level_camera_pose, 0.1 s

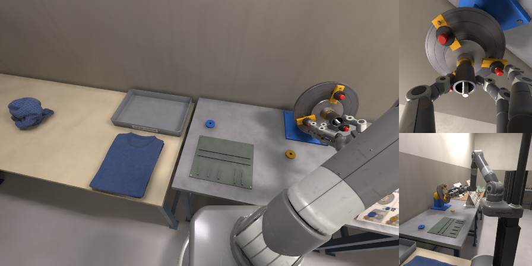R 575 589 490, 5 19 98, -90 44 -4, 41, tips 0 -34 175, 30 95 176, 0 30 178, -30 96 176. Base. Head 0 54. Camera 1694, 0 81 59, 100 0 0
R644647373505519598410544496041t500500500i500500500m500500500r500500500 B500500500 E500500

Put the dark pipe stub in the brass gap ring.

R644648374505519598410544497027t500519494m500471489
